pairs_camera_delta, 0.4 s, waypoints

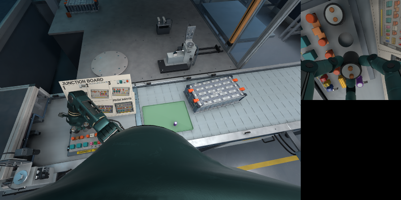R -391 152 777, 1 50 87, 62 -68 39, 32, tips 0 -24 152, 21 12 152, -21 12 152. Base. Camera 855, 0 -50 -87

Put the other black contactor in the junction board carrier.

position x=-34 y=+19 z=+16 rotation rx=+0.1 ry=-5.2 rz=-8.5 grip=-15 thumb thumb_x=+0 thumb_y=+12 thumb_z=-5 index index_x=-16 index_y=-9 index_z=-8 middle middle_x=+15 middle_y=-9 middle_z=-7 | base forward=+0 left=+0 turn_left=+0.0
